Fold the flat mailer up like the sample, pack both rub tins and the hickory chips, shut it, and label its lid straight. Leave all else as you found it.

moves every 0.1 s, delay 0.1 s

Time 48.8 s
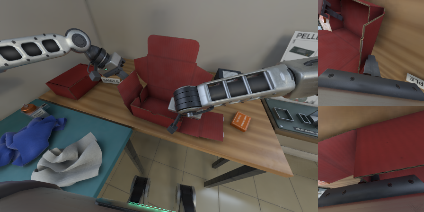C548 R528594325520585548408500538002e586524293 L470571351557580519419549533000e388525289 E509548

hold
hold
L497506502501500501540
L497510502502499503540
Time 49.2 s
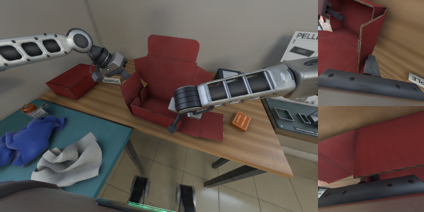C548 R528594325520585548408500538002e586524293 L471570351556580521419548534000e388525289 E509548

L505508498502499503540
L514504495502500502527
L515504494501500502500
L513504495501500502500
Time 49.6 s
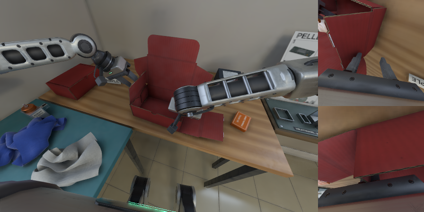C548 R528594325520585548408500538002e586524293 L473573350553581524417544534058e389525290 E509548

L512506495501501502500
L511508495501501502500
L513509495500500502500
L515508494500500502500
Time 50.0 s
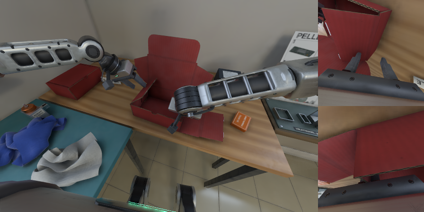C548 R529594325520585548408499538002e586524292 L478576348550583525416541535057e391525293 E509548

L511508495501501504500
L505510497502501506500e508495507
L501511499503500508500
L500511500504500510500
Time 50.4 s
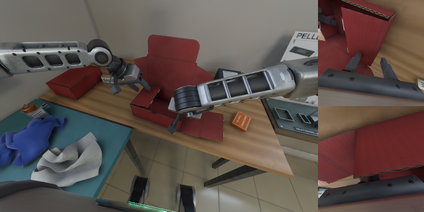C548 R528594325520585548408500539002e585524293 L482579346546585527414535536058e394523296 E509548

L499510501504500511500
L499509501504500511500
L498509501505500512500
L497510502505500512500
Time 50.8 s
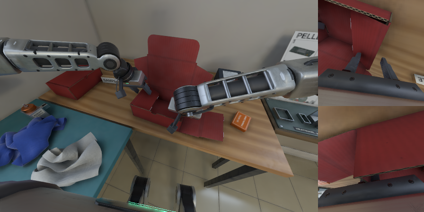C548 R528594325520585548408500539002e585524293 L482582346532589533409519538058e399522300 E509548

L498514504504500511500
L499517505503500509500
L498518504502500506500
L498517502e506504504
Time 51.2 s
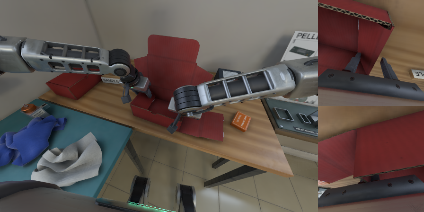C548 R528594325520585548408500539002e585524293 L481587347518591538408502539058e405521304 E509548

L499511501e503502502
Le502501501
hold
hold
